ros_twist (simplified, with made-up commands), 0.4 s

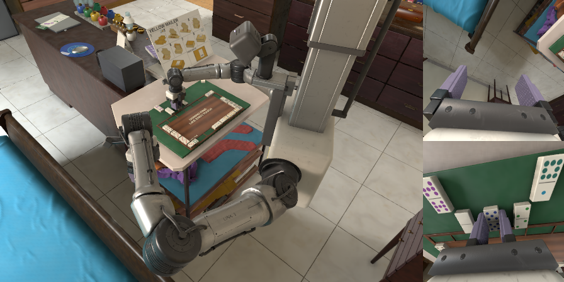R 615 -338 28, 0 1 -100, -36 -93 -1, 23. L 438 281 303, 0 0 -100, 0 -100 0, 94. Base. Camera 90 761 1010, 20 -67 -72, -95 -31 3

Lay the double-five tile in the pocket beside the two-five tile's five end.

right_twist: {linear: {x: -0.012, y: -0.013, z: 0.061}, angular: {x: 0.00, y: 0.00, z: 0.17}}
right_gripper: {position: 0.018}
left_twist: {linear: {x: 0.000, y: 0.000, z: 0.000}, angular: {x: 0.00, y: 0.00, z: 0.00}}
left_gripper: {position: 0.094}
cmd_vel: {linear: {x: 0.000, y: 0.000}, angular: {z: 0.000}}
